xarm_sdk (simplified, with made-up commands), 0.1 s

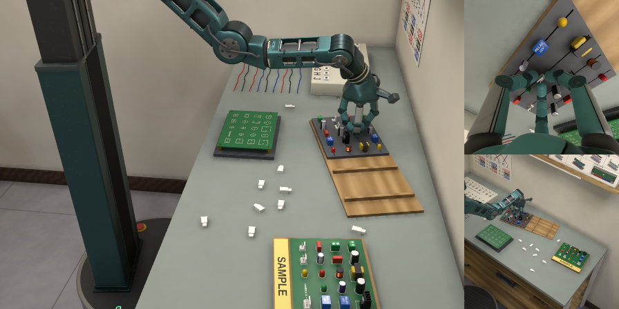R 641 -77 34, 0 0 -100, -95 -32 0, 14, tips 0 -16 152, 13 8 152, -13 8 152. Base. Camera 357 -1232 715, -4 84 -55, 100 2 -4
arm.set_servo_cartesian([641.3, -76.6, 34.3, 179.9, 0.1, -71.3])
arm.set_gripper_position(81)
arm.move_thumb(0.0, -15.8, 152.5)
arm.move_index(13.1, 7.5, 152.0)
arm.move_middle(-13.3, 7.7, 152.2)
base.move(0.0, 0.0, 0.0)

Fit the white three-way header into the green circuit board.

arm.set_servo_cartesian([641.3, -76.7, 33.2, 180.0, 0.1, -71.3])
arm.set_gripper_position(82)
arm.move_thumb(0.0, -15.9, 152.8)
arm.move_index(13.4, 7.6, 152.2)
arm.move_middle(-13.6, 7.7, 152.4)
